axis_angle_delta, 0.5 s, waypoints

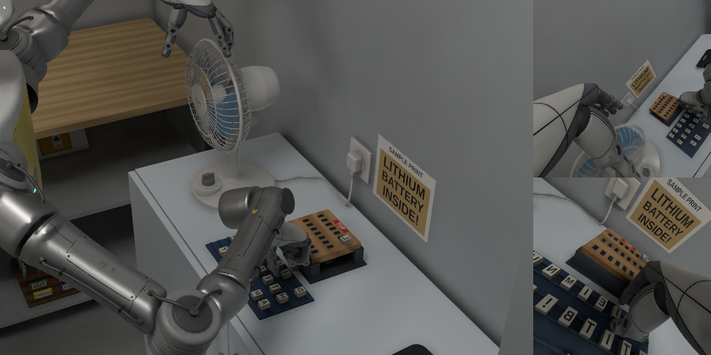R 620 -66 832, 0 0 -100, 95 31 0, 15, tips 15 29 134, 16 73 136, 7 47 80, -11 44 71. L 465 144 1248, 0 0 -100, -100 0 0, 104, tips 9 10 133, 25 -112 135, 6 -113 135, -11 -113 131. Base. Camera 355 -1420 1990, 13 82 -56, 99 -16 1

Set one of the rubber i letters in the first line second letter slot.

right position: 0.0 0.1 -0.8; rotation: 0.71 -0.69 0.16 0.1; gripper: 1.1; thumb: 0.0 0.3 0.0; index: 0.0 -0.4 0.0; middle: -0.1 0.0 -0.1; ring: 0.0 0.0 0.0
left position: 0.0 0.0 0.0
base: 0.0 0.0 0.0
